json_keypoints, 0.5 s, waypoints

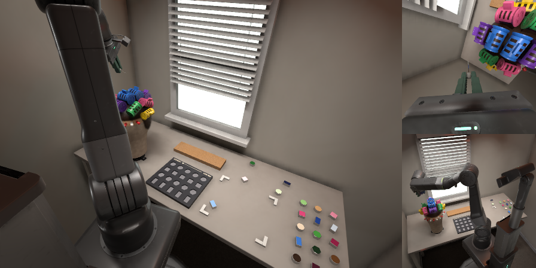R 530 300 420, 47 8 -88, -86 -18 -47, 10. Base. Camera -204 -259 672, 81 18 -56, 26 -96 6
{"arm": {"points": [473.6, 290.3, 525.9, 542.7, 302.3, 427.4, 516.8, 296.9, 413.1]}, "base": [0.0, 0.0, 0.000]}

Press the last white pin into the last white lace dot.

{"arm": {"points": [434.0, 386.0, 445.2, 488.2, 366.3, 339.5, 469.7, 363.2, 332.5]}, "base": [0.0, 0.1, 0.000]}
